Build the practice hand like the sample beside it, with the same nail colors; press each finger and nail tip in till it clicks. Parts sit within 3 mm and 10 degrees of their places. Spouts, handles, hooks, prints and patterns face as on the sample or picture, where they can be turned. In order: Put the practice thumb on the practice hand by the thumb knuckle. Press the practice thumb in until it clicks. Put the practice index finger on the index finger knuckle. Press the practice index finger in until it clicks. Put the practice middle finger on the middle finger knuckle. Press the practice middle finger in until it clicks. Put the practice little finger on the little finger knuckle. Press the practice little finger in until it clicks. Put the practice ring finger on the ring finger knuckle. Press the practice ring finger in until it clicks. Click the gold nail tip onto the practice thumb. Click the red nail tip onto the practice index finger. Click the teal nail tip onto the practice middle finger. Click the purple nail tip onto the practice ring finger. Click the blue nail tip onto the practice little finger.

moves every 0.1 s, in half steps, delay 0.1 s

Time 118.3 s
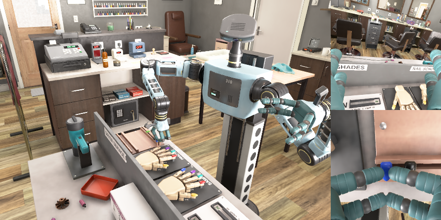C525 R496671520500600500446500584004t519491609i519511610m481506608r481494607e476591589 L581577401404507473472476593112t519566631i519434631m481434631r481566631e651637452

R503446478500482500500t500505496i500491493m500494496r500505496
R505452456500472500500
R505472436500464500500t500506496i500489493m500494496r500506496e502484439
R508490427499462498500i500489492m500493495r500507495e505492426
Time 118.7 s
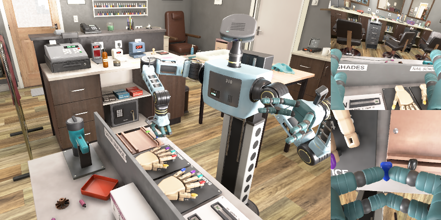C525 R496662514500600500437500577004t519491609i519511610m481505607r481494607e476588587 L581576401404507473472476593112t519566631i519434631m481434631r481566631e651637452

R508508437497472500500
R506518458
R505516479498496501500
hold
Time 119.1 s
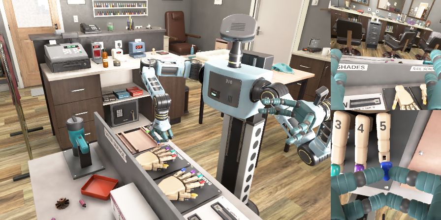C525 R497663504500600500425500567004t519491609i519511610m481505607r481494607e477587575 L581577401404507473472476593112t519566631i519434631m481434631r481566631e651637452

hold
hold
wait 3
R498498504i500488491
hold
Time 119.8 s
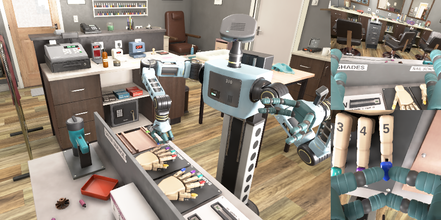C525 R497664503500600500425500567004t519491609i519511610m481505607r481494607e477588574 L581577401404507473472476593112t519566631i519434631m481434631r481566631e651637452

hold
R501500504
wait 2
R501506504501500502500
R502512503502500503500
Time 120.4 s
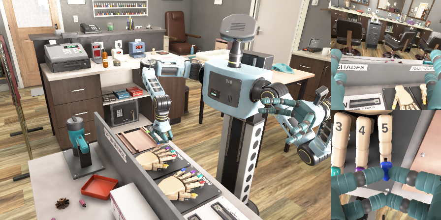C525 R497664504500600500426500567004t519491609i519511610m481505607r481494607e477588574 L581577401404507473472476593112t519566631i519434631m481434631r481566631e651637452

R502516503504498505500
R502518503505498506500
R502518503506498505500
R500518503506500505500
